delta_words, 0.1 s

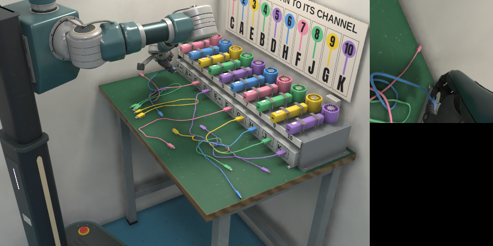R -58 828 1648, 51 82 26, -48 2 87, 4, tips 18 34 107, 18 61 108, 6 45 63, -10 43 56, -22 42 51. Base. Camera 892, 0 55 83, 100 0 0

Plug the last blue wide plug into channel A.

R left 11 down 16 away 34 ccw 4 close 4t502520487i504482488m500500500r500500500l501499500 B500500500
